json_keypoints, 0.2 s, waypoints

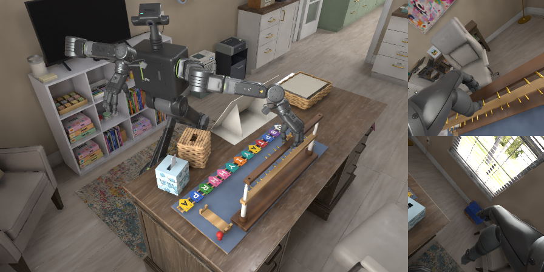R 430 77 1148, 0 0 -100, 100 0 0, 96, tips 15 -12 123, 21 106 124, 4 106 125, -13 107 122, -28 104 102. L 267 793 1056, 1 0 -100, -23 -97 0, 20, tips 14 -29 124, 24 -63 125, 8 -64 125, -10 -43 56, -21 -38 54. Base. Camera 1261 887 1838, -70 -35 -62, -43 90 -1
{"right": {"points": [430.5, 77.3, 1268.1, 371.9, 76.6, 1148.4, 487.9, 76.7, 1147.9], "thumb": [14.9, -12.0, 123.1], "index": [21.1, 105.6, 124.2], "middle": [3.9, 106.3, 125.3], "ring": [-12.6, 106.7, 121.6], "little": [-28.2, 104.4, 102.2]}, "left": {"points": [265.5, 793.7, 1176.0, 262.1, 773.7, 1056.1, 271.4, 812.6, 1056.0], "thumb": [13.5, -28.8, 124.0], "index": [23.9, -63.2, 124.9], "middle": [7.6, -64.3, 125.4], "ring": [-10.4, -42.7, 56.2], "little": [-20.9, -38.4, 53.8]}, "base": [0.0, 0.0, 0.000]}

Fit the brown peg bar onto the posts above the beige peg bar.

{"right": {"points": [430.6, 76.9, 1268.1, 372.0, 76.4, 1148.4, 488.0, 76.5, 1147.9]}, "left": {"points": [265.4, 792.0, 1171.2, 263.9, 779.2, 1051.2, 269.8, 803.9, 1051.1], "thumb": [17.1, -57.8, 112.9], "index": [21.7, -49.8, 120.1], "middle": [6.4, -49.9, 119.3], "ring": [-10.6, -42.9, 55.6], "little": [-20.1, -38.3, 54.2]}}
